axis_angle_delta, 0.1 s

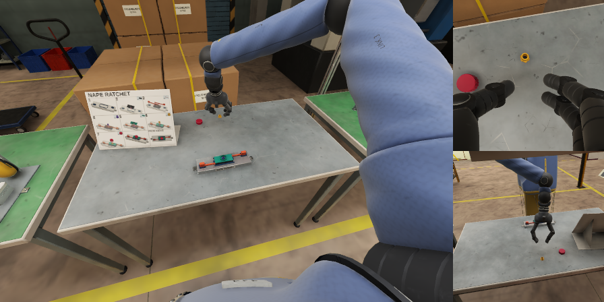R 955 -164 92, 43 -15 -89, -27 -96 3, 42, tips 0 -33 176, 15 32 178, -15 32 179. Base. Camera 136 -22 620, 68 -15 -72, -22 -98 0

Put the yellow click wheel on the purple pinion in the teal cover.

position: 4.6 -0.7 -0.7; rotation: -0.54 -0.34 0.77 14.3; gripper: 4.2; thumb: 0.0 0.0 0.0; index: 0.0 0.0 0.0; middle: 0.0 0.1 0.0
base: 0.0 0.0 0.0
